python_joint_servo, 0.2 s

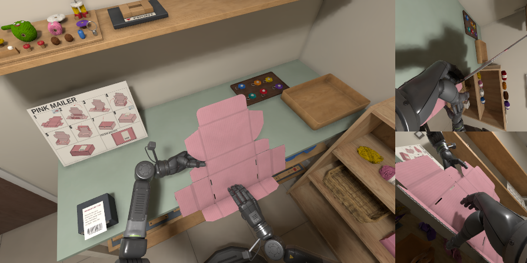R joints -8 23 -48 97 -109 -40 114, 383 -60 807, 83 13 -54, 50 23 83, 96, tips 17 -21 119, 21 97 126, 4 97 126, -12 96 122, -27 96 106. L joints 38 22 -29 70 104 -70 41, 505 41 980, -44 -90 5, -75 39 53, 36, tips 15 -21 125, 21 -73 125, 4 -73 125, -12 -73 122, -27 -75 109. Torso joints 354. Base. Camera 169 130 1640, 58 -13 -80, -28 -96 -4
right.servo_j([-0.138, 0.400, -0.833, 1.686, -1.900, -0.693, 1.991])
right.gripper.move(0.096)
right.move_thumb(0.017, -0.021, 0.119)
right.move_index(0.021, 0.097, 0.126)
right.move_middle(0.004, 0.097, 0.126)
right.move_ring(-0.012, 0.096, 0.122)
right.move_little(-0.027, 0.096, 0.106)
left.servo_j([0.656, 0.382, -0.501, 1.214, 1.809, -1.225, 0.719])
left.gripper.move(0.036)
left.move_thumb(0.015, -0.021, 0.125)
left.move_index(0.021, -0.073, 0.125)
left.move_middle(0.004, -0.073, 0.125)
left.move_ring(-0.012, -0.073, 0.122)
left.move_little(-0.027, -0.075, 0.109)
torso.move(0.354)
base.move(0.000, 0.000, 0.000)

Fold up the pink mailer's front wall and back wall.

right.move_thumb(0.017, -0.019, 0.120)
right.move_index(0.021, 0.098, 0.126)
right.move_middle(0.004, 0.098, 0.126)
right.move_ring(-0.012, 0.099, 0.121)
right.move_little(-0.027, 0.098, 0.106)
left.move_index(0.021, -0.072, 0.125)
left.move_middle(0.004, -0.072, 0.125)
